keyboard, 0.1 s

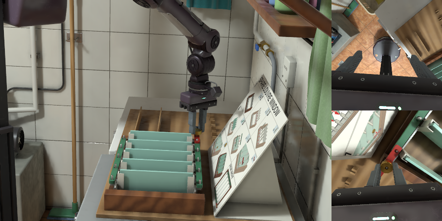R 119 570 1535, 0 100 0, -81 0 -59, 26. L -143 190 2022, 0 100 0, 68 0 -74, 110. Base. Camera 669, 1 32 95, 100 -4 0

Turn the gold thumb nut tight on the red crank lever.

R> e6 x26
